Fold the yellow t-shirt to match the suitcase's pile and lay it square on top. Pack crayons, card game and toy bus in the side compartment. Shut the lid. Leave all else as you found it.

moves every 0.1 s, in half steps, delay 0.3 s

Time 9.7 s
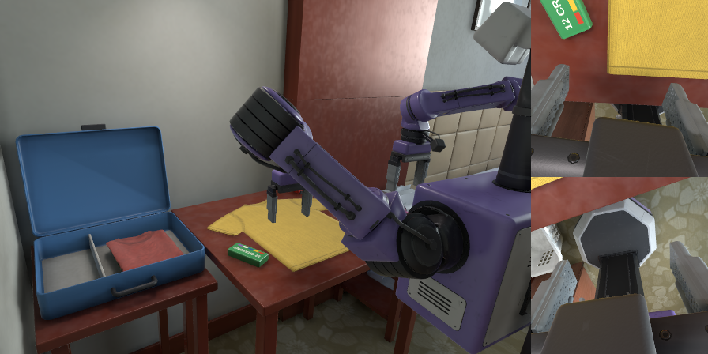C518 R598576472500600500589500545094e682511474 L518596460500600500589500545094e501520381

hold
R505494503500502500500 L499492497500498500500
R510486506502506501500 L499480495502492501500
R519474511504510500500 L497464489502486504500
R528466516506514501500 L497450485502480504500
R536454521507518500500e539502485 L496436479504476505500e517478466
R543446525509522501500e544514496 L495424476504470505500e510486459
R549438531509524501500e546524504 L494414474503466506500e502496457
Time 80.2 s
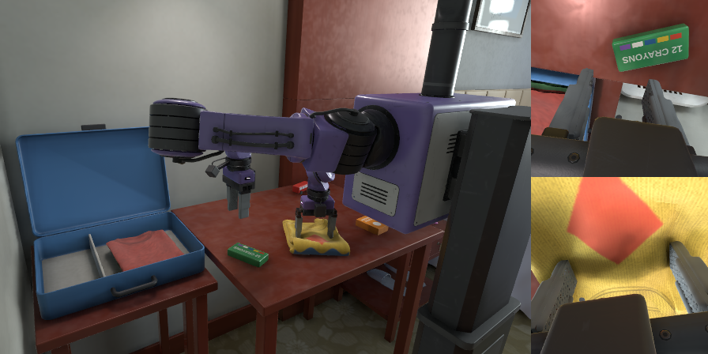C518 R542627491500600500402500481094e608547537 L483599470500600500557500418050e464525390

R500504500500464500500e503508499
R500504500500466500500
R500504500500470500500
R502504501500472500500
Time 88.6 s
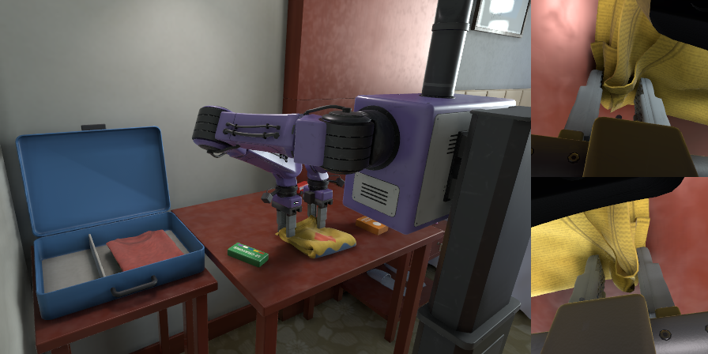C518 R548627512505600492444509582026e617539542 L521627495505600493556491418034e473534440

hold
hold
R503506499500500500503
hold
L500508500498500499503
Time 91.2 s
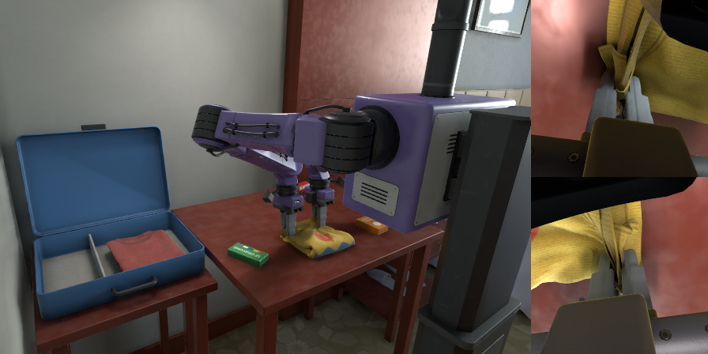C518 R549626510507599490444512582010e618539542 L522625493508599490556487418011e472533439

R508436491503500502500e515460506 L509436489502502504500
R509432489503500502500e513460505 L508432486505502503500
R510428487505500503500e512454503 L508428486505500503500e496468484
R510428487505500503500 L510428483505500503500e494458478
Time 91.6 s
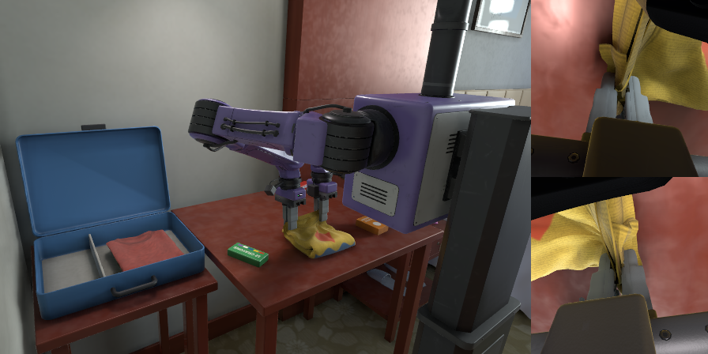C518 R550618508506599491444510582010e620534543 L523617491506599492557490418011e471528437

R508428486505500503500 L510428483e496458479
R508428486505500503500 L510428483502500504500e498454480
R510428487 L511428485502500504500
R509428489503500502500 L510428487504500505500
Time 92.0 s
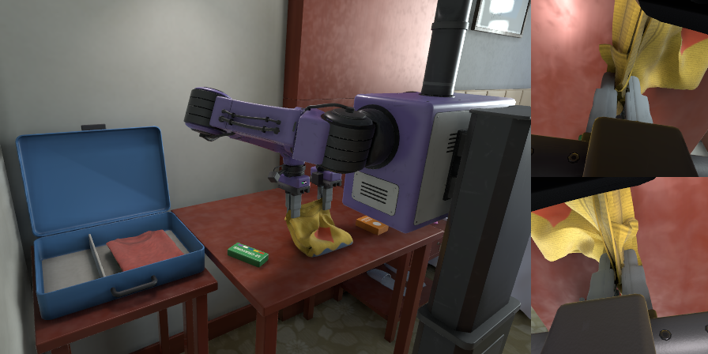C518 R551606506503600494444507582010e622527544 L525606489504600495557493418011e470521433

R508428491503500502500 L508428491
R504428493 L505428491503500502500
R503426495503500502500e511454493 L503426495503500502500
R501426498503500502500e511460493 L502426497
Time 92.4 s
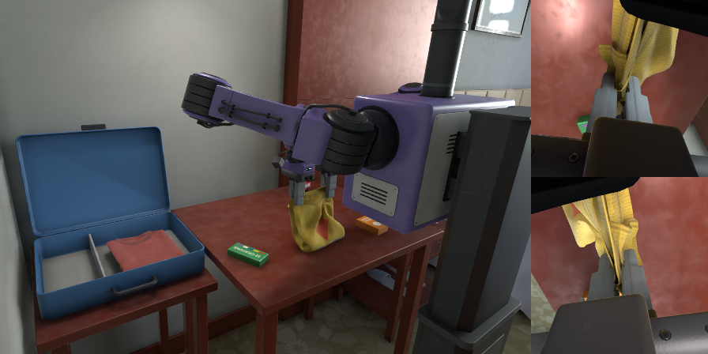C518 R553594505502600497444504583010e624519544 L526594487502600497557496418011e470514430

R500428500e511462493 L501428498
R500434500e509464492 L501432498502500501500
R499440502502498501500e509466492 L500440500
R499450502e507472492 L500448500502500501500
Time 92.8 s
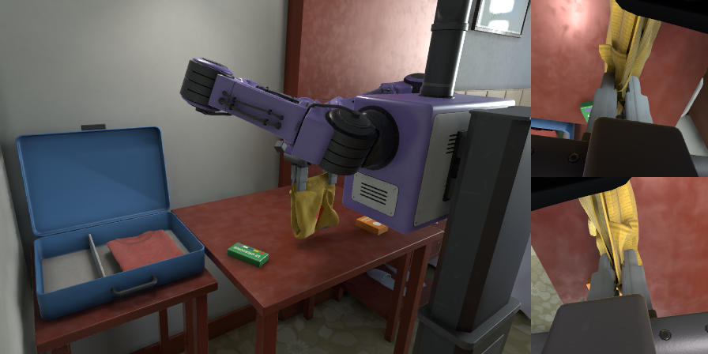C518 R553583504500600498444502583010e626512543 L527583486501600499557498418011e471508427

R499458502502500501500e506480494 L500460500
R500468500 L500468500501500503500
R500480500503500499500 L500480500
hold
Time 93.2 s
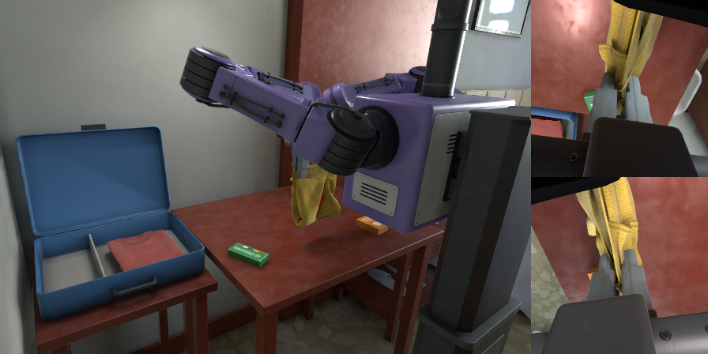C518 R553574504500600499443501582010e628507541 L527574486501600500557499418011e471503424

R500496500
R500498500500500500500
hold
hold
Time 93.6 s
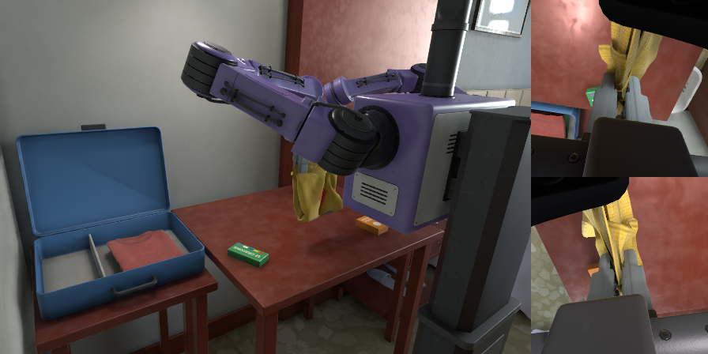C518 R553571504500600500443500582010e627506541 L527571486500600500557500418011e472502424

hold
hold
hold
hold
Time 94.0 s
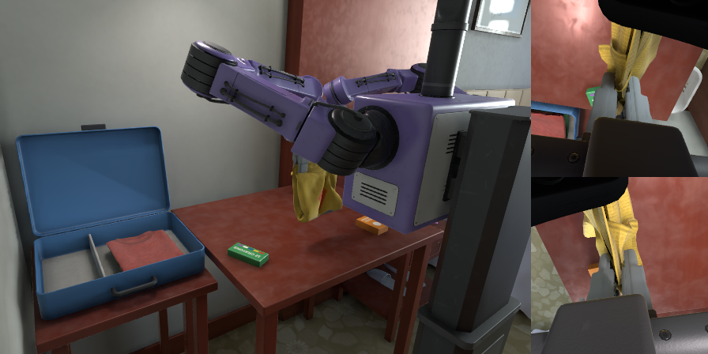C518 R553571504500600500443500582010e628506541 L527571486500600500557500418011e472502424

hold
hold
hold
hold
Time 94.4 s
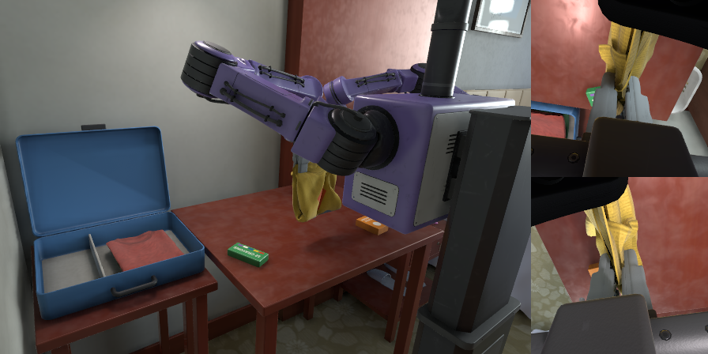C518 R553571504500600500443500582010e628506541 L527571486500600500557500418011e472502424

hold
hold
hold
hold
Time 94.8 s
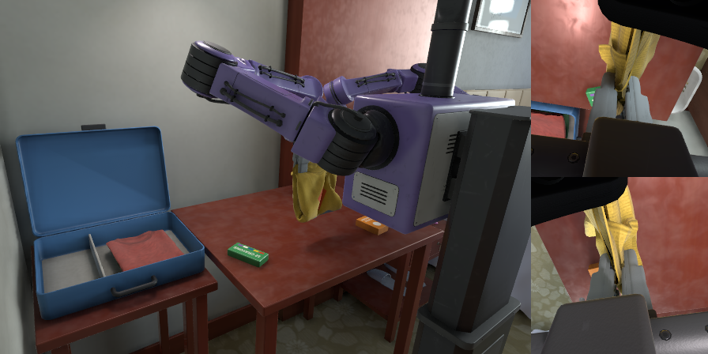C518 R553571504500600500443500582010e628506541 L527571486500600500557500418011e472502424

hold
hold
B507500500
B522500500
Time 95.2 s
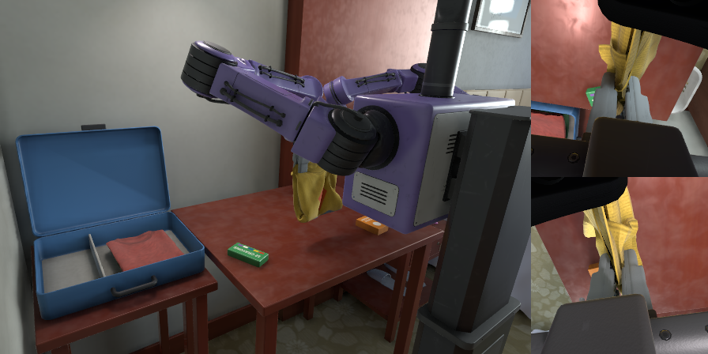C518 R553571504500600500443500582010e628506541 L527571486500600500557500418011e472502424

B538500501
B548500502
R493506512 B549500502
B541500502
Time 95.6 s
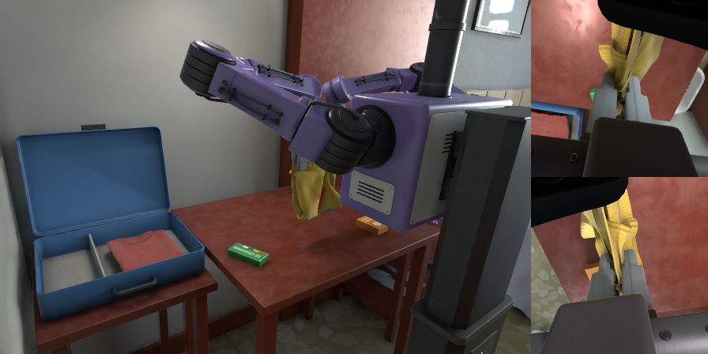C518 R550571509500600501444499583010e624506547 L524570491499600501557501418011e468502431

B526500502
B510500504
B501500511
B500500523
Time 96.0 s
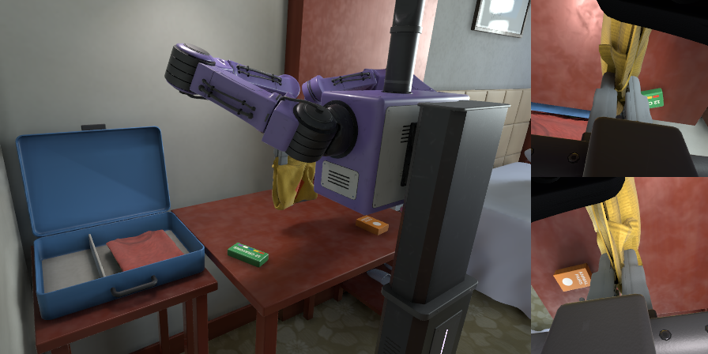C518 R538572526501600499443501582010e614506561 L512572508500600499557499418011e458502444

R498500499 L498500499 B502500538
R494502503 B503500552
B503500563
L498500496 B503500571
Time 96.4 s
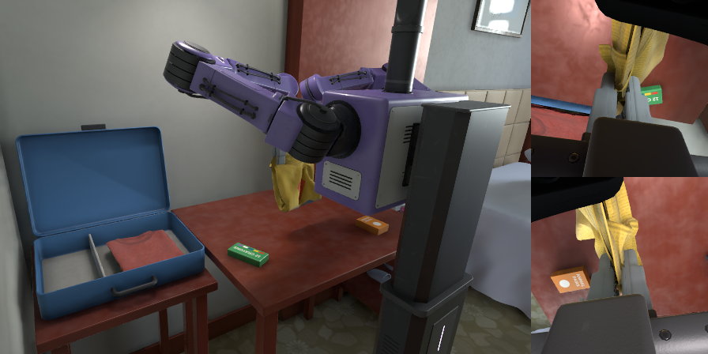C518 R534571522500600500438500579010e606506563 L510571502500600500562500422011e458502437

R501498494 B503501577
B503501579
R498500499500498500500 B504501578
B504501574
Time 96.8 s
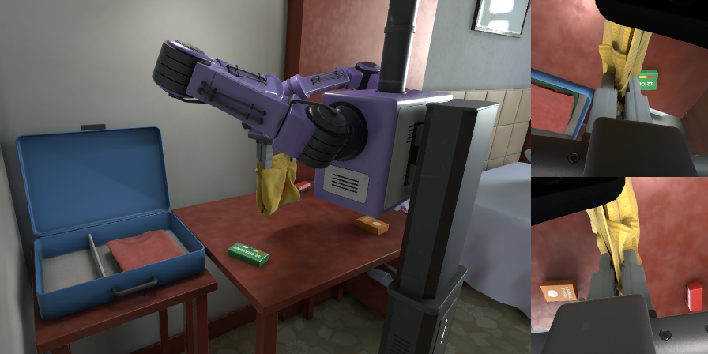C518 R519571512500600500424500565010e582506566 L498571488500600500576500435011e461502414

L500500500 B503500568
B503500558
R504498500 B502500546
L502498501 B502500533
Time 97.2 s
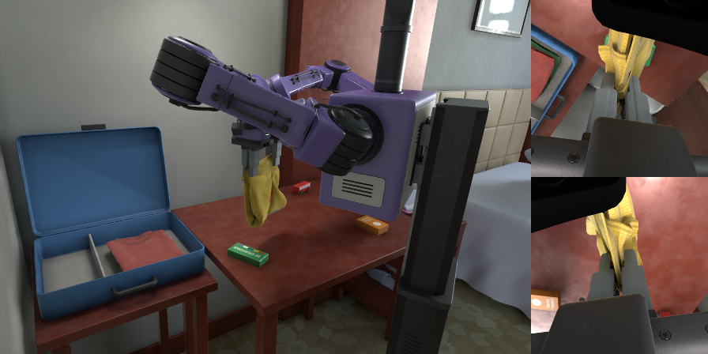C518 R504572498500600500412500547010e555506564 L490571470500600500588500452011e469502390

B501500518
R501500505
L502500504
hold
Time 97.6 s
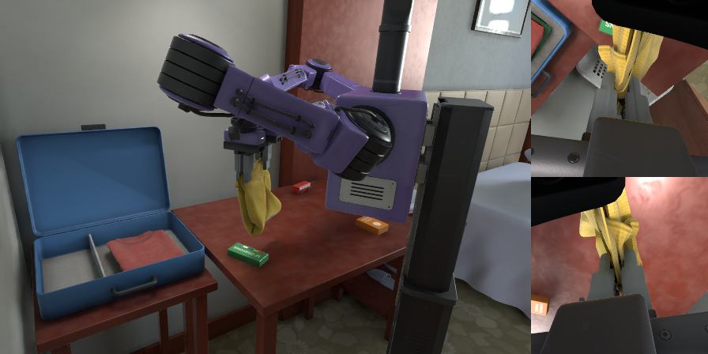C518 R499571490500600500407500538010e542506562 L487571460500600500592500462011e475502379

L502498501
R501500498500500500500
hold
R500500500 L500500500
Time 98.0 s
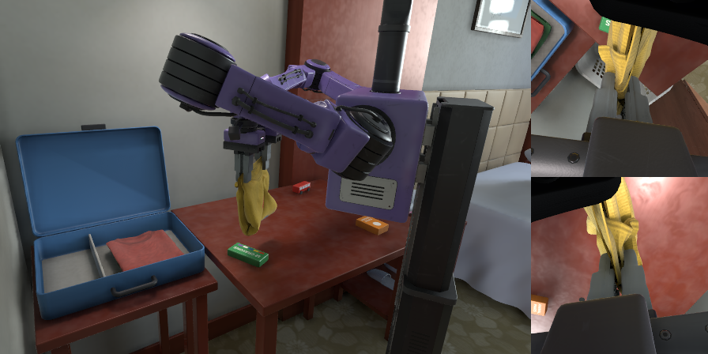C518 R499571491500600500407500538010e542506562 L488571461500600500592500462011e475502379

hold
hold
hold
hold
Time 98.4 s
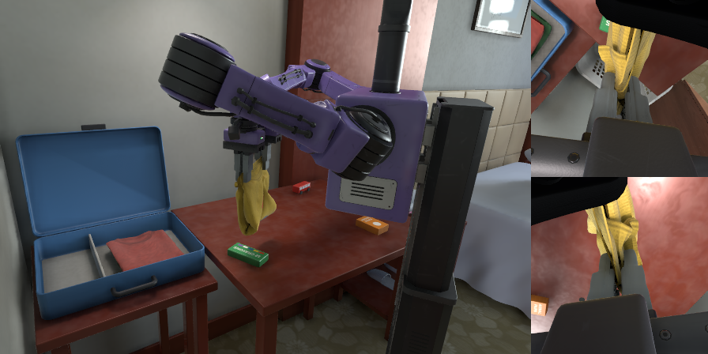C518 R499571490500600500408500538010e542506562 L487571461500600500592500462011e475502379

hold
hold
hold
hold
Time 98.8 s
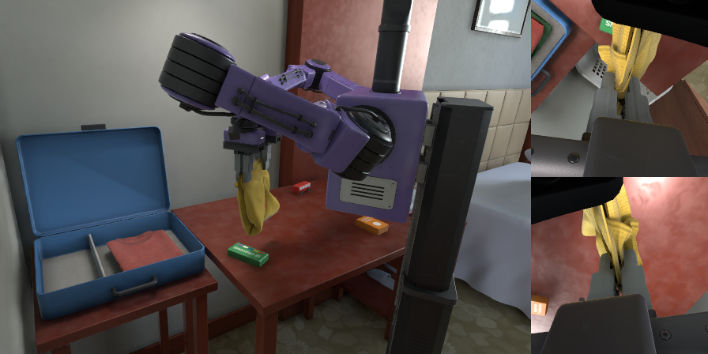C518 R499571490500600500408500538010e542506562 L487571461500600500592500462011e475502379

hold
hold
hold
hold
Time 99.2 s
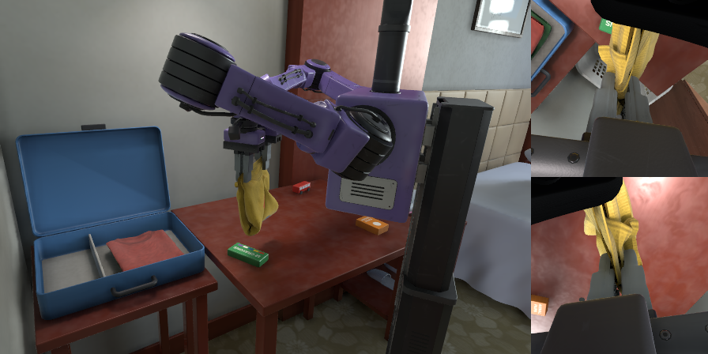C518 R499571490500600500408500538010e542506562 L487571461500600500592500462011e475502379

hold
hold
hold
hold
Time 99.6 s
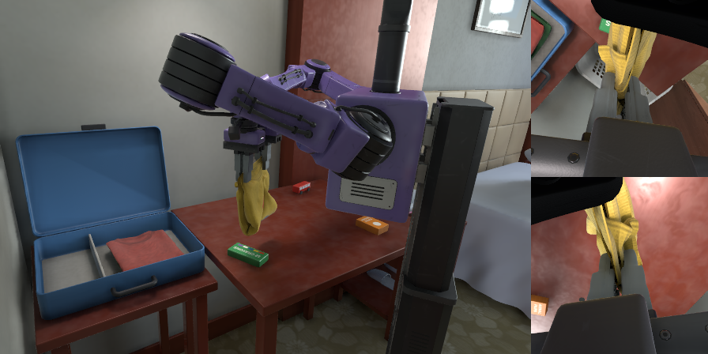C518 R499571490500600500408500538010e542506562 L487571461500600500592500462011e475502379

hold
hold
hold
hold
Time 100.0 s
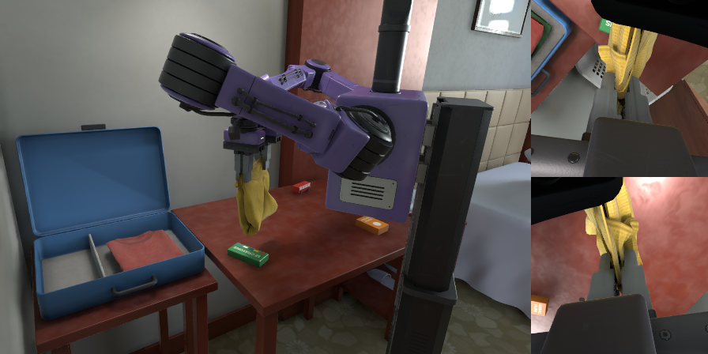C518 R499571490500600500408500538010e542506562 L487571461500600500592500462011e475502379

hold
hold
hold
R498500499 L498500499
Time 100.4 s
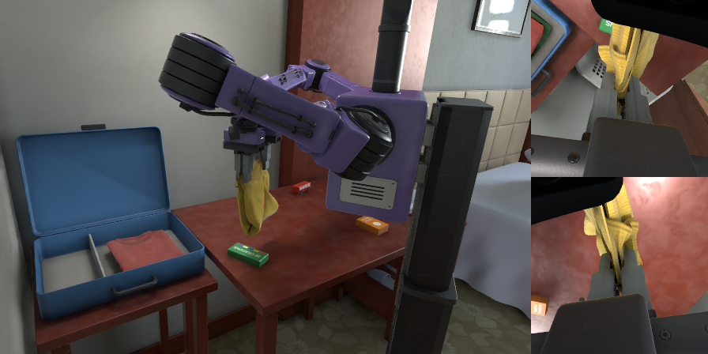C518 R499571490500600500408500538010e542506562 L487571461500600500592500462011e475502379

R492500498500502500500 L488500497500502500500
R481498493500504500500 L475500495
R469498489499506502500 L460500493500506500500
R458500485499510502500 L446500489499508502500
R448500482499512502500 L434500487499512502500
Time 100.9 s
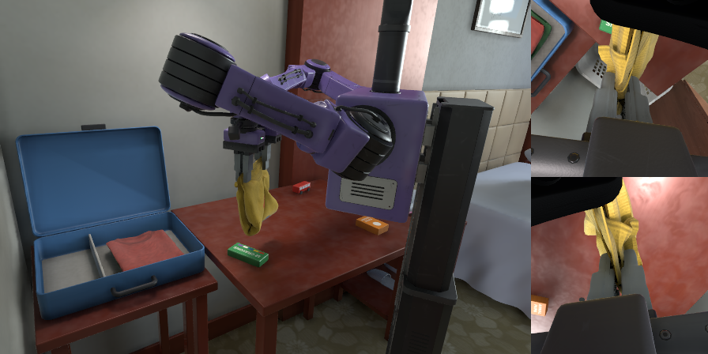C518 R499571490500600500408500539010e542506561 L487571461500600500592500461011e475502379

R439500478497516501500 L423500485497516501500
R431500476497516501500e462508462 L414500485497518501500e495526485
R426500473496518502500e460510458 L406500483496518502500
R422500471498518503500e460508454 L402500482498518503500
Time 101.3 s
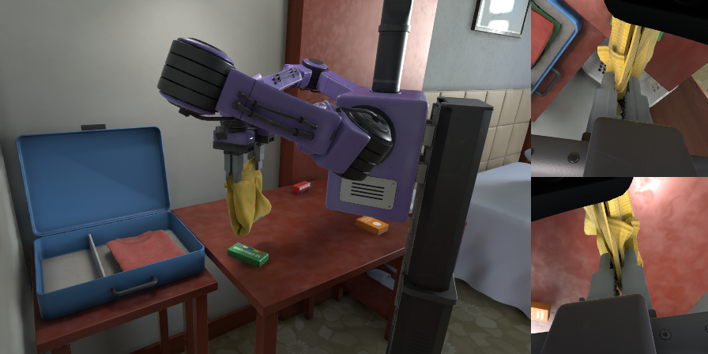C518 R492571488500600500410500544010e537505557 L478571459500600499590500457011e475504376

R420500470498520503500e460506449 L402500482498518503500
R419500472498520503500e461510447 L402500482498520503500
R420500470498520503500e462512446 L403500483498520503500
R419500472496520502500e463514444 L402500485498520503500
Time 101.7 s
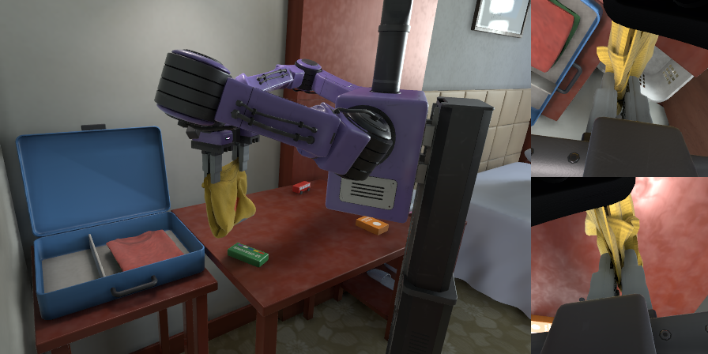C518 R480571484499600498415500552010e531506549 L463571457499600498585500447011e474508375

R420500470496520502500e463514439 L402500485498520503500
R419498472496520502500e465514436 L402500485498520503500
R420498470498520503500e467516433 L402500485498520503500
R419500469498520503500e469518426 L402500485498520503500
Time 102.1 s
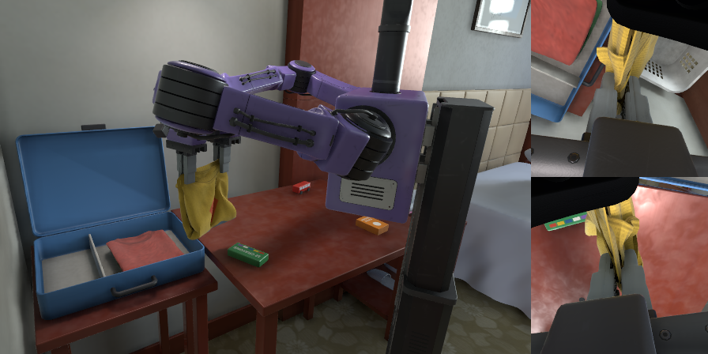C518 R468572479498600497421500561010e525508540 L448571454498600497579500438011e473511376

R419500469498522503500e469524422 L402500485498520503500
R420500470498520503500 L407500485498520503500
R427500471498520503500 L413500487499518502500
R434500474498516503500 L424500488499516502500
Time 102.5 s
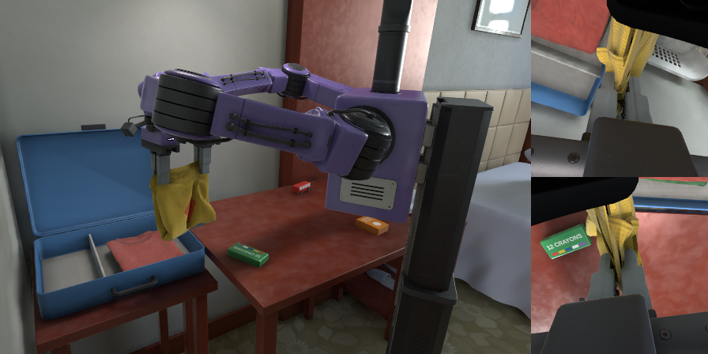C518 R455571474497600496428501570010e520511529 L432571452497600496572500430011e471514379

R443500479500514504500 L434500490499514502500
R454500483498512503500 L447498492500512504500
R466498487499510502500 L459498495500510504500
R479500492 L474498497
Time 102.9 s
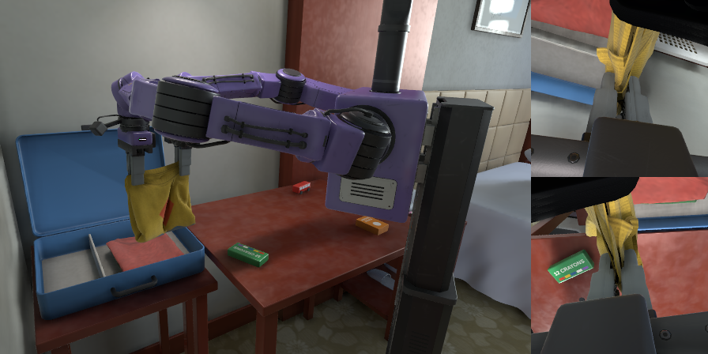C518 R443572470496600496436501576010e516516515 L419572449496600496565499424011e469516384

hold
hold
hold
L502500501500502500500
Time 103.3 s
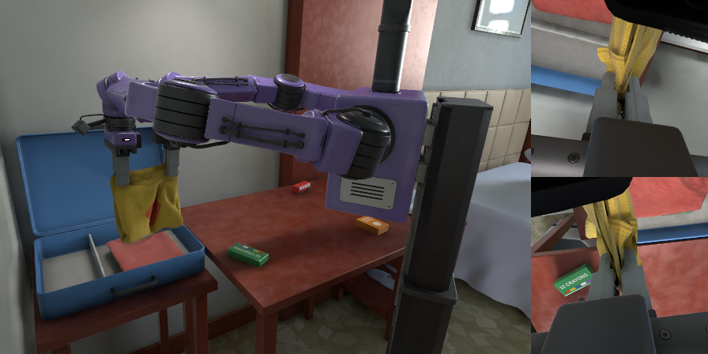C518 R438572468495600495439501579010e516518507 L412572448494600496561500421011e469517386

hold
R500498500
hold
hold
hold
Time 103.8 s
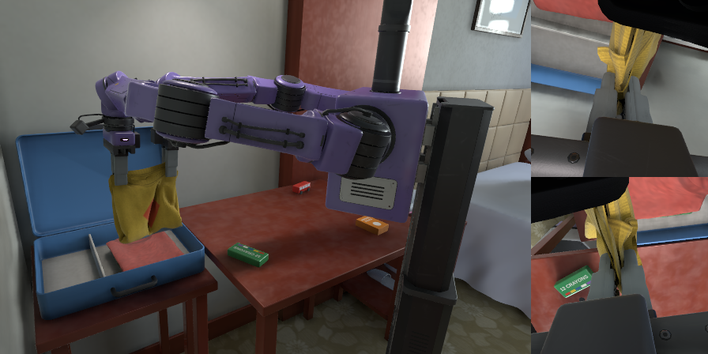C518 R437572468495600496439500580010e516518507 L412572448494600496560500420011e469517386

hold
R500500500500502500500
hold
hold
hold
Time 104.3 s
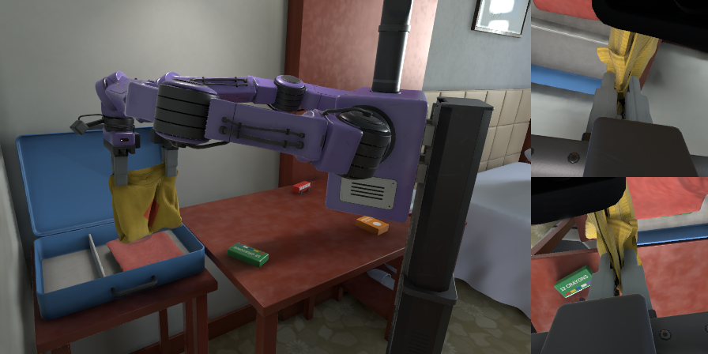C518 R437571468495600496439500580010e516518507 L412572448494600496560500420011e469517386

hold
hold
hold
R502506501e500506504 L500506500e499514502
R502520501e500520504 L500520500e499528502
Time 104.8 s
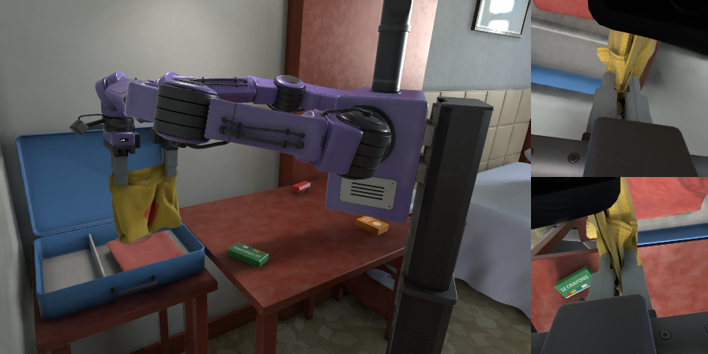C518 R437572468495600496440500580010e516518507 L412572448494600496560500420011e469517386

R502540501e500538504 L500540500e499544502
R500558500e500552504 L500558500e499554502
R500562500e500556504 L500564500e499556502
R500560500e499556502 L500560500e499554502
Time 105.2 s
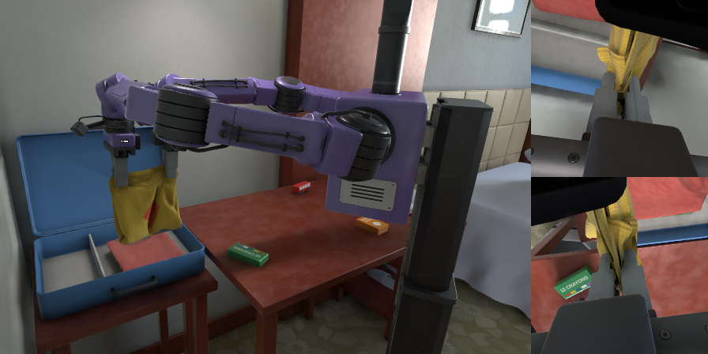C518 R437574468495600496440500580010e516521507 L412574448494600496560500420011e469520386

R500556500e499554502 L500558500e501556503
R502554501e500552500 L500552500e499554502
R500552500e500552500 L500552500e501556503
R500550500e500552500 L500550500e499552502
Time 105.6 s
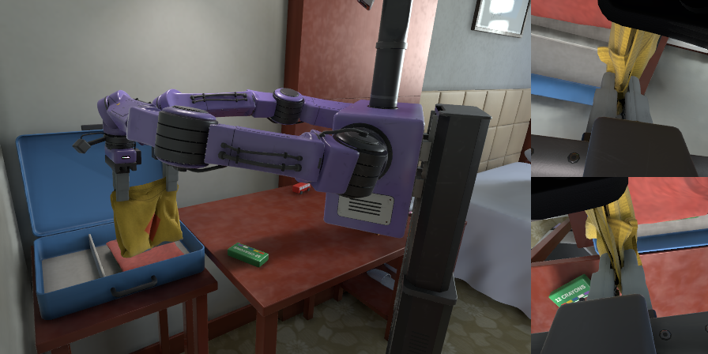C518 R437584468495600496440500580010e516530507 L412584448494600496560500420011e469529386

R500548500e500550500 L500548500e499548502
R500544500e501546503 L500544500e502546501
R502532501e502540501 L502532501e501540503
Re502526501 Le501528503
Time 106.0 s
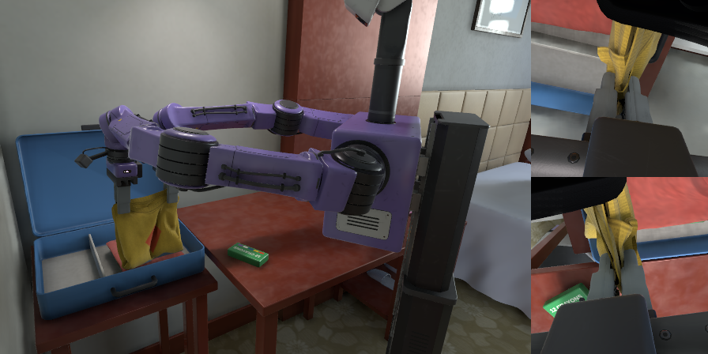C518 R437592468495600496440500580010e516538507 L412592448494600496560500420011e469538386

hold
hold
R500500500
hold
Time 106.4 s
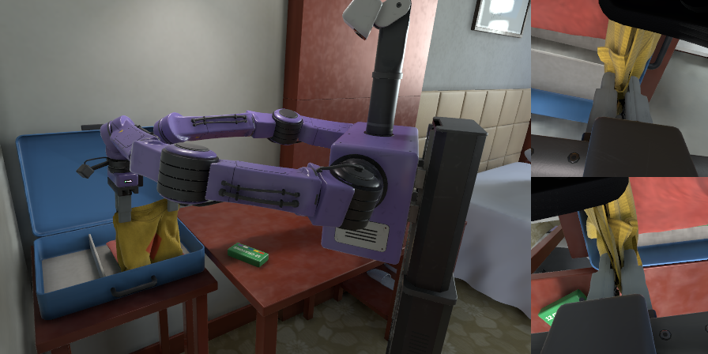C518 R437596468495600496440500580010e516543507 L412596449494600496560500420011e469543386

hold
hold
R497502505501500503500 L498502503
R494506510501500505500 L492506509501500503500
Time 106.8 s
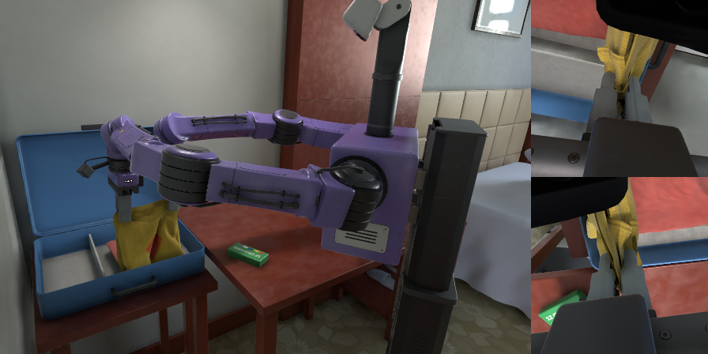C518 R437596468495600496440500580010e516543507 L412596449494600496560500420011e469543386

R490508517502500508500 L488510516500502507500
R485512521502502508500 L484512523501502510500
R482514527503502511500 L481514528503502511500
R480518530503502511500 L479516532504500514500
R477522535504502514500 L474522536504500514500
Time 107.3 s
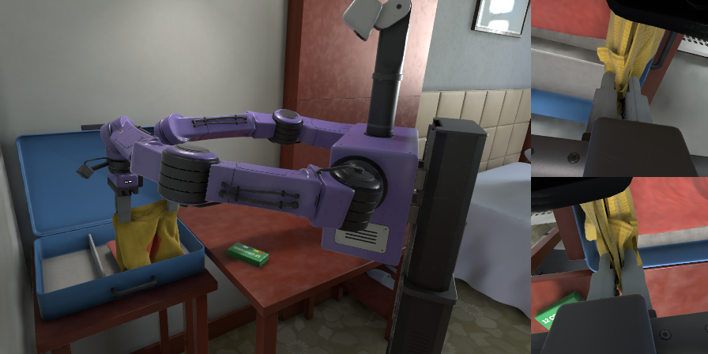C518 R436597469492600496440498580010e516543509 L411598450493600496560501420011e468543388

R476526537504500514500 L473526538505500515500
R473530538504500514500 L473530538505502515500
R474532536504500514500 L473532538504502516500
R474534536504500514500 L474534536503502515500
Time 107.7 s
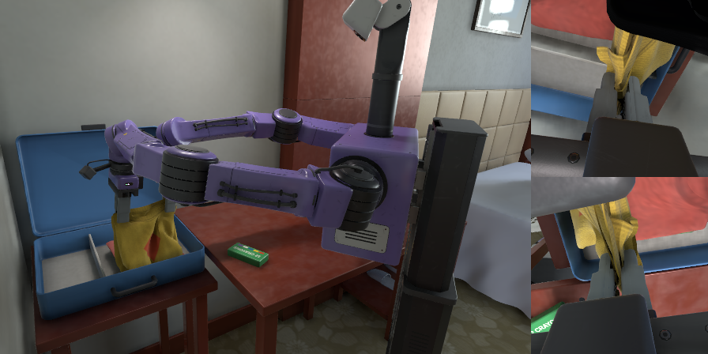C518 R433600474486599498441493580010e516543513 L407600455486599498560506420011e468545392

R477536535504500514500 L476536537504500514500
R477538535504500514500 L477538535504500514500
R477538535504500514500 L477540535505500512500e499530525
R479540532503500511500 L477542531505500512500e498528527
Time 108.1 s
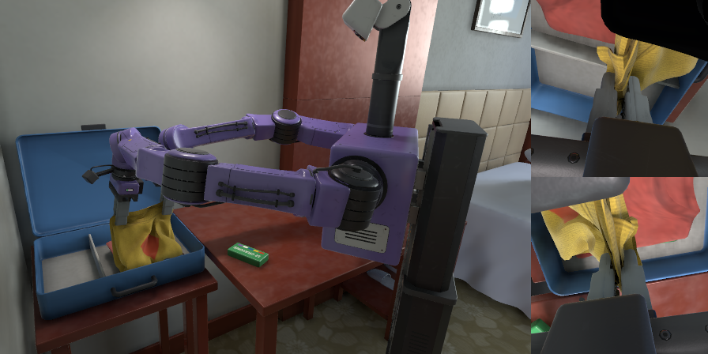C518 R429606480479598500441487580010e516545517 L403606461479598500558513420011e467547396

R480542530504500509500 L477544531503500511500e500528532
R480544530502500508500 L478544529504500509500e501526531
R480544530502500508500 L480544530502500508500
R481546528503500506500 L481546528505500507500
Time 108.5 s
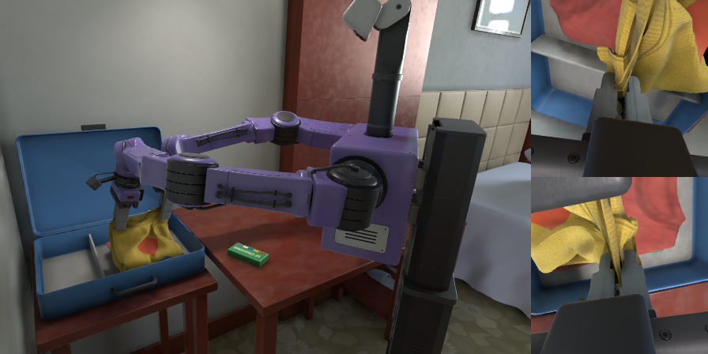C518 R425612485472596502442482579010e516548520 L399612466473596502558518420011e467552401

R483548525503500506500e497532498 L482548527505500507500
R482546522504500505500e499536495 L484548523
R486544520504500505500 L484544519503500506500
R487538518 L488538516
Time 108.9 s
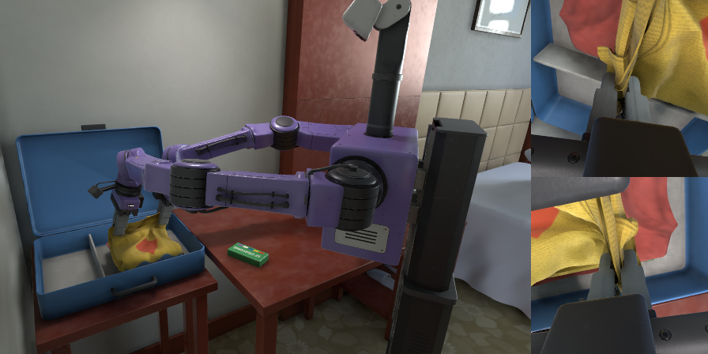C518 R422619490469595503443479579010e515552520 L396619471469595503557521421011e468556407

R491532516504500505500 L489532515504500505500
R493526512 L493526512
R495520509 L492522509
R496514507
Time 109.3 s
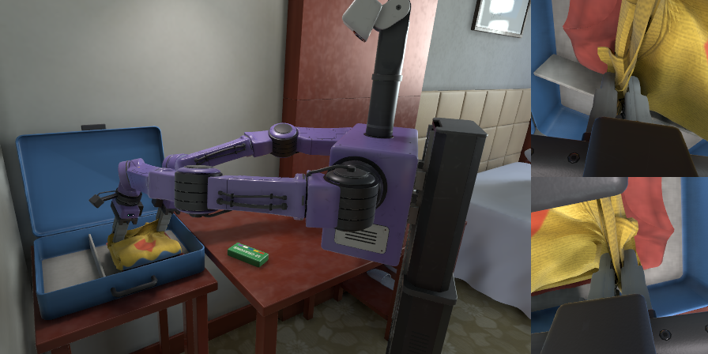C518 R420626493467594505443476579010e515557518 L394626474467594505557524421011e469560411

hold
L497510501
hold
hold
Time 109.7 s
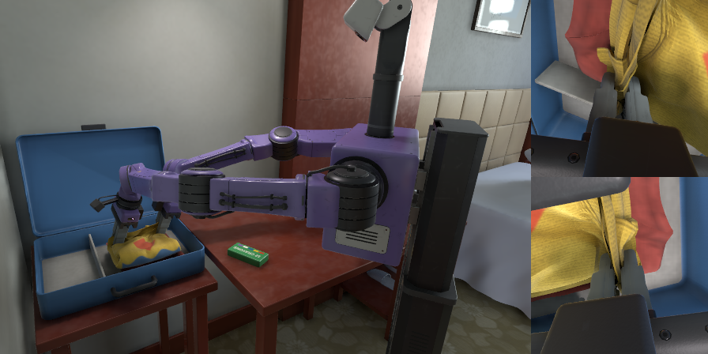C518 R419629494465594506443474578010e515559518 L393628476466594506556526422011e469561413

R495500509503500502518 L493504508503500502517
R491496516507500504500 L492500514507500504500
L492500514
hold
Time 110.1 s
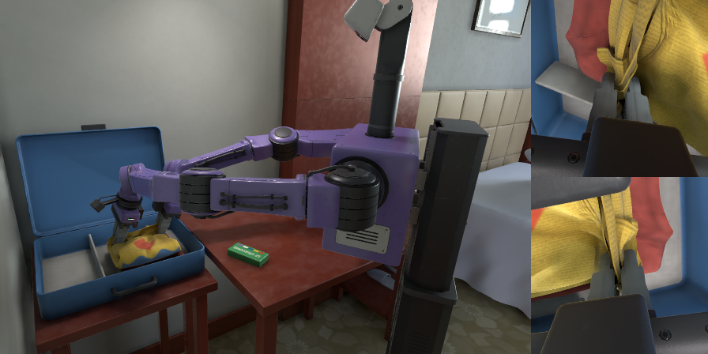C518 R419629495465594506443474578026e515559518 L393628476466594506556526422019e469561413

hold
hold
hold
hold
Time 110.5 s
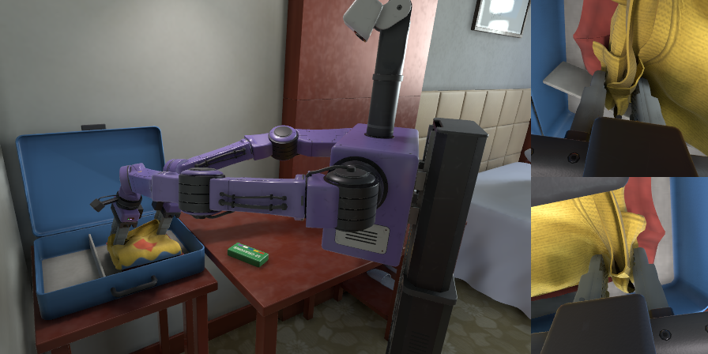C518 R418628496464593508444471577028e515558518 L392628477464593509556529422028e469561413

hold
hold
R496502502
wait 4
R495498509502500504518 L494500510502500504518
R491496516505500507500 L491496516505498507500
